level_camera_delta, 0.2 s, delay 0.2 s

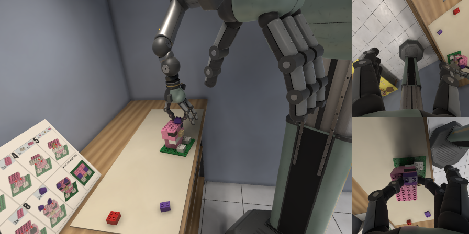R -38 419 787, 2 100 1, 92 -1 -40, 24, tips 0 -22 144, 23 78 145, 0 20 146, -23 78 145. L 93 103 263, 0 100 0, -61 0 79, 126, tips 0 76 145, 23 -74 147, 0 -74 147, -23 -74 147. Base. Camera 555, -5 46 88, 99 11 0

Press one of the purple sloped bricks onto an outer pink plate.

R500502500500500499487t500499500i500500500m500499500r500500499 L498500500500500500500 B500500500
